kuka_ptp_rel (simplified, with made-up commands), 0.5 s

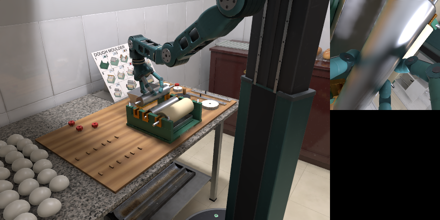R joints 79 47 50 -1 -99 167, 135 -435 158, -28 61 -74, -29 68 67, 44, tips 0 -48 153, 18 11 148, -18 11 148. Torso joints 705. Base. Camera 639 608 644, -42 -79 -44, -88 47 -1

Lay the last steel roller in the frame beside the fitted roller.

PTP_REL {A1 -0.01, A2 -0.27, A3 -1.88, A4 0.00, A5 2.17, A6 0.05}
GRIP(29.1)
